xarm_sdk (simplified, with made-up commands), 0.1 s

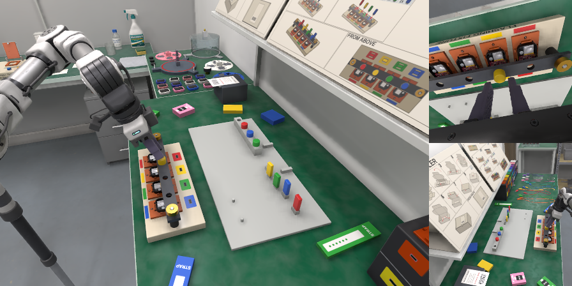R 610 -24 101, 35 1 -94, -2 100 0, 26. Base. Camera 601 -566 506, 23 77 -59, 95 -30 -2
arm.set_servo_cartesian([609.8, -23.7, 100.6, 179.8, 20.4, -179.0])
arm.set_gripper_position(202)
base.move(0.0, 0.0, 0.0)

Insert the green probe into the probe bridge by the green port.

arm.set_servo_cartesian([632.1, -22.3, 110.6, 179.9, 20.4, -179.0])
arm.set_gripper_position(241)
